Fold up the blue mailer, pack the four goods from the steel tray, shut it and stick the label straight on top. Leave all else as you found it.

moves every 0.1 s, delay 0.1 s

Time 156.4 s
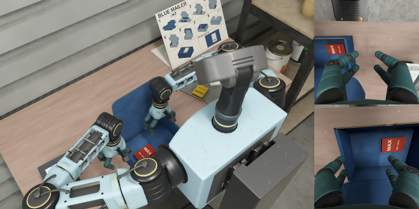C551 R503772444499600500420499440094t519445631i519555631m481556631r481445631e569710477 L460763395500600500422500437036t519526631i519474631m481474631r481526631e428702326

R555499544500506499500e565486507
R555499544500506499500
R554499544500506499500
R552499545500508499500
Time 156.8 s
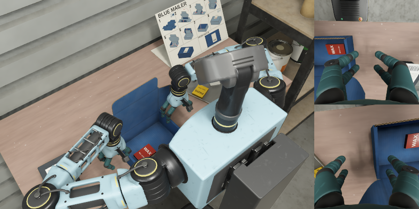C551 R521772459499600500416499446094t519445631i519555631m481556631r481445631e592706480 L460763395500600500422500437036t519526631i519474631m481474631r481526631e428702326

R550499547500510499500
R543499549500515499500
R536500549500520499500
R527500548500523500500
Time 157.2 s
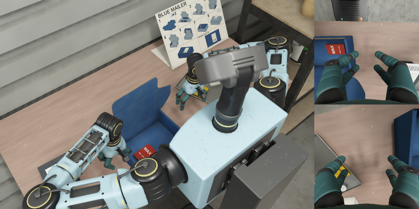C551 R537771475499600500410499457094t519445631i519555631m481556631r481445631e611702477 L460763395500600500422500437036t519526631i519474631m481474631r481526631e428702326

R522500545500524500500
R518500540501525500500
R515500535501525499500
R513502530501525499500
